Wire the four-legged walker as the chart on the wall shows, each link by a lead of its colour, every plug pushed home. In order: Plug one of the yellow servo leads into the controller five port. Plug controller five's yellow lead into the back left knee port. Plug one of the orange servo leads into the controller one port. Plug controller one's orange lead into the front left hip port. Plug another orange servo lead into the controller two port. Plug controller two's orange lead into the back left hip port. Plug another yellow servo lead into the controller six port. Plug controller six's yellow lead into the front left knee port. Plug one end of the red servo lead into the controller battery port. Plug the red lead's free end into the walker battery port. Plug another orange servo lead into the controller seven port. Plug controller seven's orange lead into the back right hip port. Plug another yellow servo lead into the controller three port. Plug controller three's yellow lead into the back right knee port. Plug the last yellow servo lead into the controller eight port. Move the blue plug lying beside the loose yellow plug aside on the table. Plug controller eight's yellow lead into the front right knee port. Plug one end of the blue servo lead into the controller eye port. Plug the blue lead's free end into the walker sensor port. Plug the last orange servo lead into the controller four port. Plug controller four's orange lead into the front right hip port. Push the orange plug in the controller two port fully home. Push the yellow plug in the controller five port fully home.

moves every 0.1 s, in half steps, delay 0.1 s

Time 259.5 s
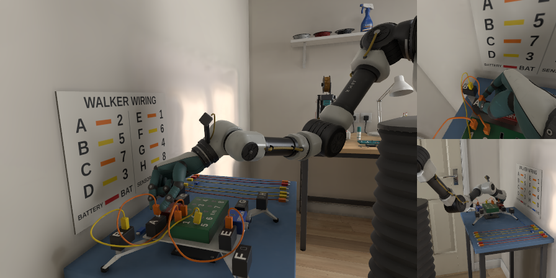C510 R469558375473572436406494534001t516535624i516558626m507545564r490542557l479542552e581534426

Ri502491497
R503500503t500511497i502489496r500501499
Rt500512496i502487495m500500499
Rt500514495i502486495l500500499
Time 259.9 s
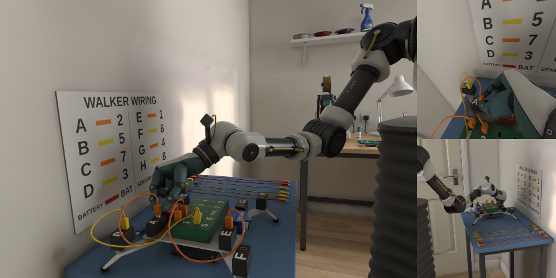C510 R469559376473572436406494534001t516535624i516558626m507545564r490542557l479542552e581535427

Rt500516495i502485495
Rt502525490i505476490
Rt503534483i507467482
R502500499499496498500t503534483i507467481
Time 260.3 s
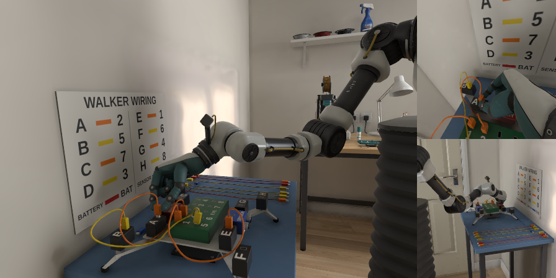C510 R469559376473572436406494534000t516536624i516557626m507545563r490543556l478542551e581535427

R502500499499490496500t505526486i506474484
R501504502499486496500t502496503i499502502m499499511r500497510l501498509
R503502501499490498500t503498503
Rt502500502i500499501
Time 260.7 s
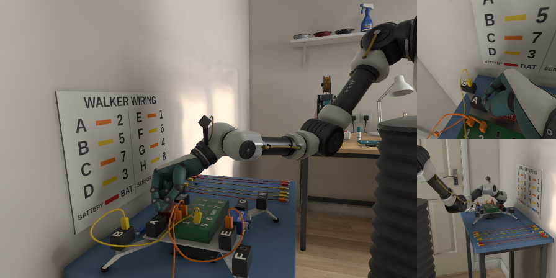C510 R469561377479572434404497528000t513541623i517552625m506543569r490541562l479540556e580534428

Rt503510497i502489496m500500501r500500501l500500501
Rt504520492i504479491m501500497r500500497l500500497
Rt502511496i502489496l501500497
Rt502503499i501496499m500500497r500500497l501500497
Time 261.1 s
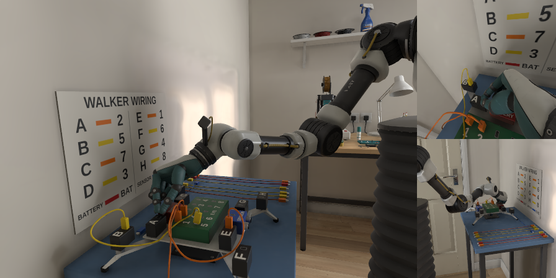C510 R469561376479572434404497527000t513542624i517551625m506544572r490540565l479539558e580534428

Rm500500497r500500497l500500498
Ri501496499m500500497l500500498
Rr500501498l500501499
Rt501504498
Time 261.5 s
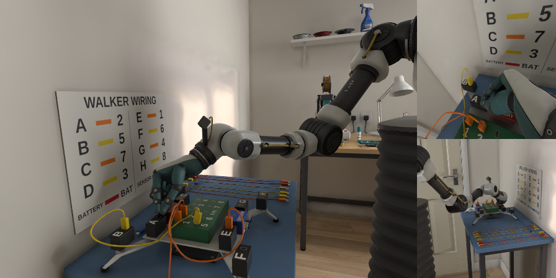C510 R469561376479572434404497527000t514541624i517551626m507544568r490540561l479540555e580534428

hold
hold
hold
Rt501504499i500497499m500500501
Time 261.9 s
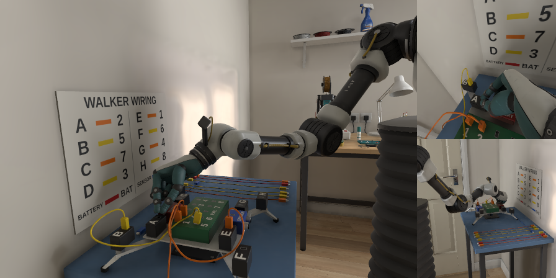C510 R469561376479572434404497527000t514540624i518551626m507544567r490541560l479540555e580534428

hold
hold
Rt501504498
hold
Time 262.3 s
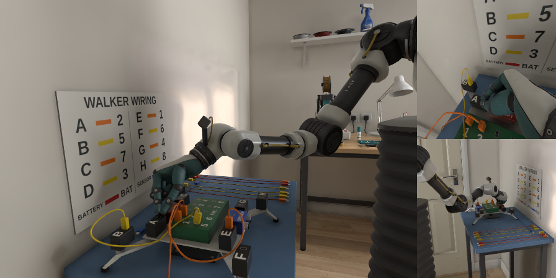C510 R469561376479572434404497527000t513540624i517550625m507544568r490541560l479540555e580534428

hold
hold
Rt501504499i500499499
hold
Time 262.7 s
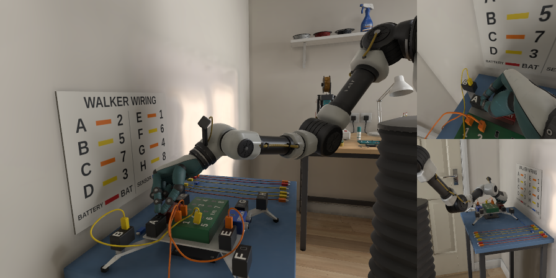C510 R469561376479572434404497527000t513539623i517550625m507544568r490541560l479540555e580534428

hold
Ri501500500
Rr499501500
hold
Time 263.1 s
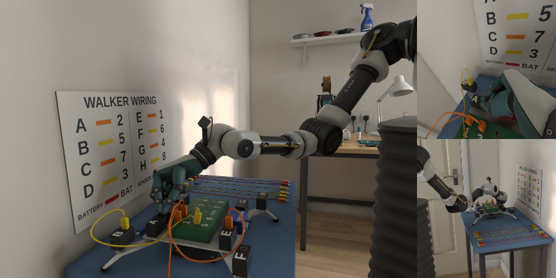C510 R469561376479572434404497527000t513539624i518549625m507544568r490541560l479540555e580534428

Ri500501500
Rt501504499
hold
hold
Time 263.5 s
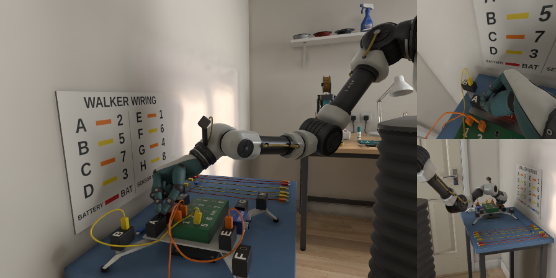C510 R469561376479572434404497527000t513539624i518549625m507544568r490541560l479540555e580534428

Rr500500501
Rt501504498
hold
hold
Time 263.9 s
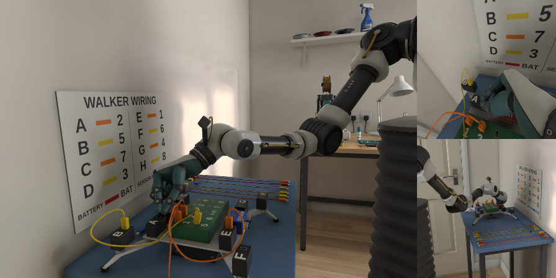C510 R469561376479572434404497527000t513539624i518549625m507544568r490541561l479541555e580534428

hold
hold
Rt501504499
hold
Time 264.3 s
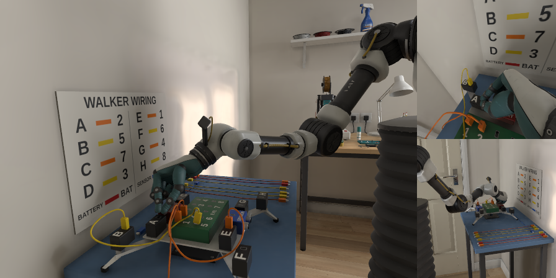C510 R469561376479572434404497527000t513538623i518549625m507544568r490541561l479540555e580534428

Rr500500499
Rt501504499i501502500
Rt501500499i500506501m500500501r500500501l500499501
Rt501492500i499514502m500500504r500500502l500500502
Rt500487500i498520502m500500505r500501503l500500502
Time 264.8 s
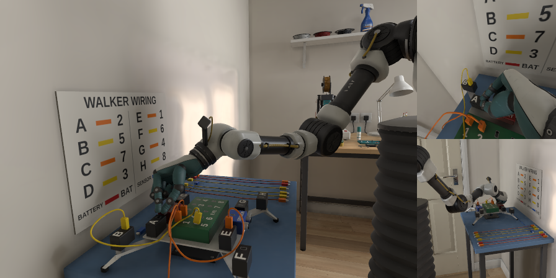C510 R469561376479572434404497527000t514537623i519550625m507544569r490541561l479540555e580534428

Ri497520502m500500504r500500503l500500502
Rt500495500i497510499l500500502
Ri499500498
Rt501501501r500499501l500500501
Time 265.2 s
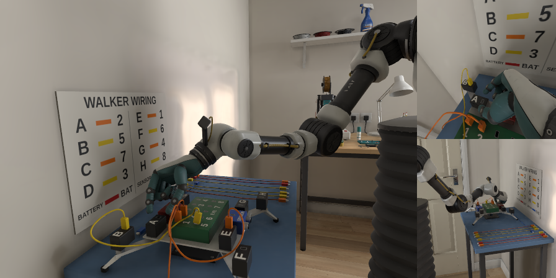C510 R469561376479572434404497527015t514526623i516570627m507543574r490541564l478540558e580534428

Ri500499499
Rt500501501i499500500r500499501
R502494499t500501500r500500501l501499501
R503484501t500501500
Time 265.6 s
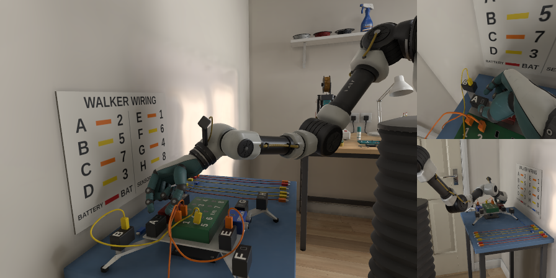C510 R469561376479572434404497527013t514527624i515567626m507543574r490540566l478540559e580534428

R499470498500498500500
R488456481504492501500t500501500
R478446459511484503500
R500440435518476503500
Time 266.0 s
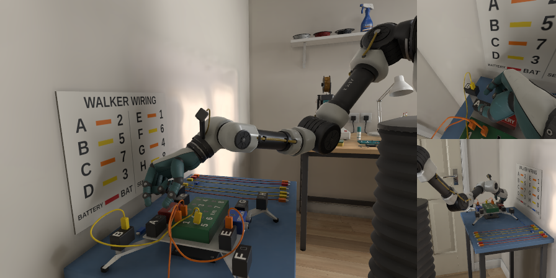C510 R468555374481573435403496524012t515528624i515567626m507543574r490540566l479539560e578532428

R533442426519472500500
R561446428518470496500
R573442434515470493500
R577444439514472491500
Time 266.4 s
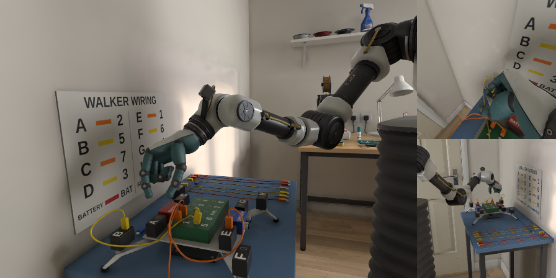C510 R475545361494581442400495504012t515528624i515567626m507543574r490540566l479539560e575527418

R576446444512478492500
R564454452506486494500
R550466465
R526480483
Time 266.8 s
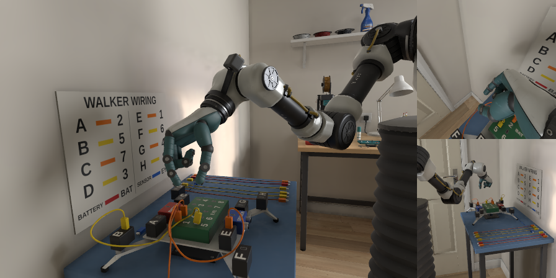C510 R489535350505585447400500491012t515528624i515567626m507543574r490540566l479539560e578526410

R513490494
hold
hold
B500501499
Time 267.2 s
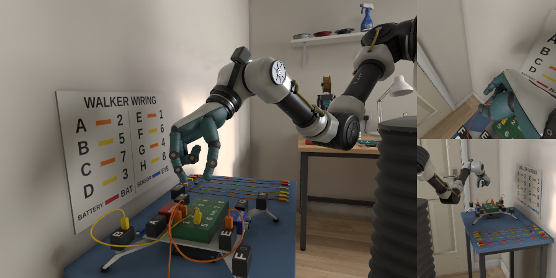C510 R491534349505585447400500491012t515528624i515567626m507543574r490540566l479539560e580526408

B503506492
B508516480
B514528464
B520539451
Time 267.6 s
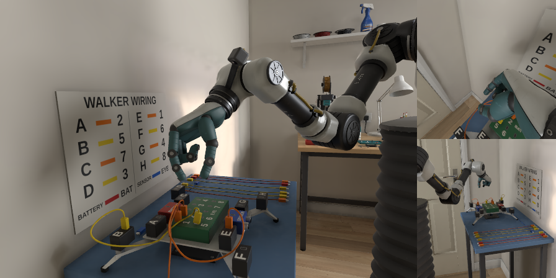C510 R489534352503584446400501494012t515528624i515567626m507543574r490540566l479539560e580526407

B526548439
B529553431
B532557425
B532558424
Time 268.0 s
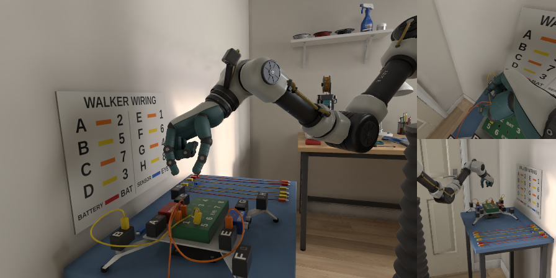C510 R486534359494585447401500512012t515528624i515567626m507543574r490540566l479539560e584526399

B531556427
B529553431
B525545441
B520537452
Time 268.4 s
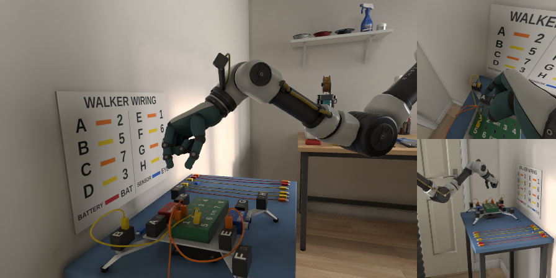C510 R482534372482585450406500534012t515528624i515567626m507543574r490540566l479539560e587526388

B514527465
B507515480
hold
hold
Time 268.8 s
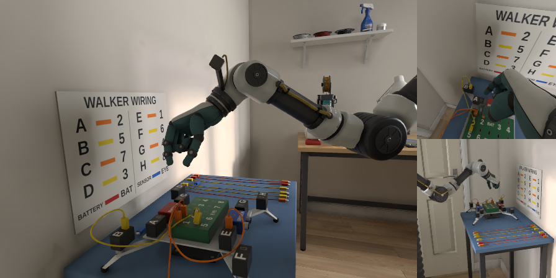C510 R481534375479585451409500541012t515528624i515567626m507543574r490540566l479539560e588527385

hold
hold
hold
hold
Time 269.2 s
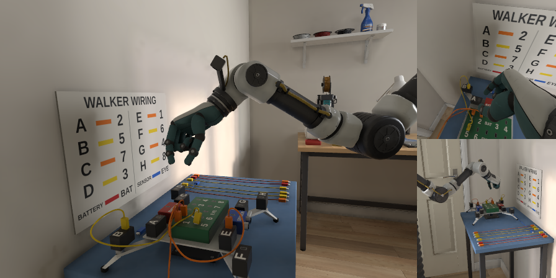C510 R482534377479584451409501541012t515528624i515567626m507543574r490540566l479539560e588526385

hold
hold
hold
hold
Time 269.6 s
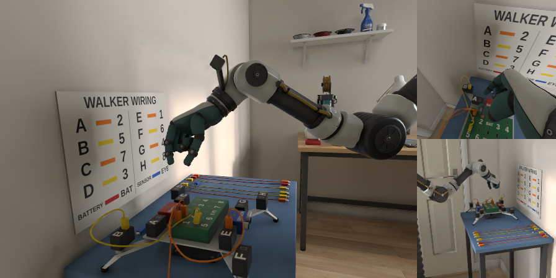C510 R481534376479585451409500541012t515528624i515567626m507543574r490540566l479539560e588526385

R504538498499496501500
R506578497497492503500
R507596498496490502500
R506576500
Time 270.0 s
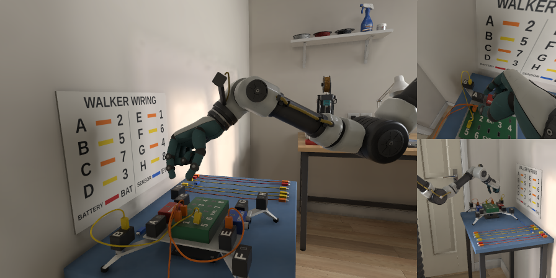C510 R482544376480584449407500537012t515528624i515567626m507543574r490540566l479539560e590529386

R506544500499496501500
hold
hold
hold
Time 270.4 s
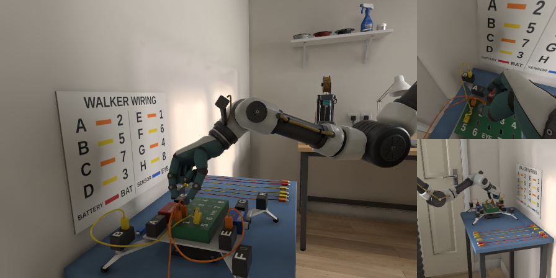C510 R482552376481583448406500535012t515528624i515567626m507543574r490540566l479539560e593532388

hold
R501508499
R500518497
R503524497
R503520497
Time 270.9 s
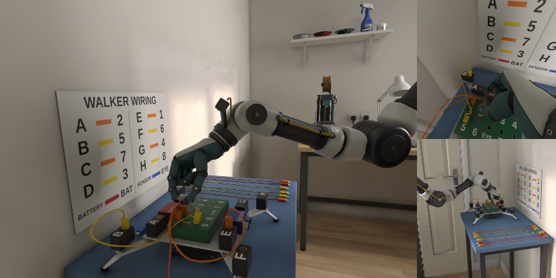C510 R482555376481583448406500535012t515528624i515567626m507543574r490540566l479539560e594532387

R501522499
R501520499
R501512499
hold
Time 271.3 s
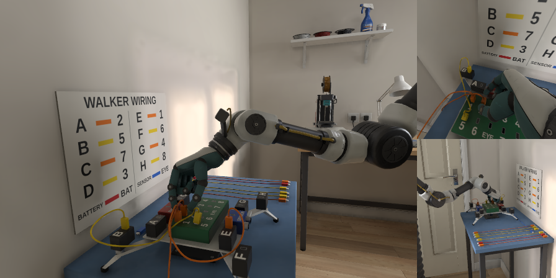C510 R482559376481583448406500535012t515528624i515567626m507543574r490540566l479539560e594532387

hold
hold
Rt500504500i500495500
hold
Rt501504500i501495500
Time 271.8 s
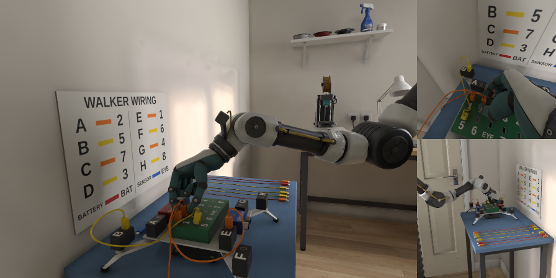C510 R482560376481583448406500535008t515530624i515564626m507543574r490540566l479539560e594533387

Rt500504500i501495500
Rt500504500i501495500
Rt500499500i500495500
Rt500501500
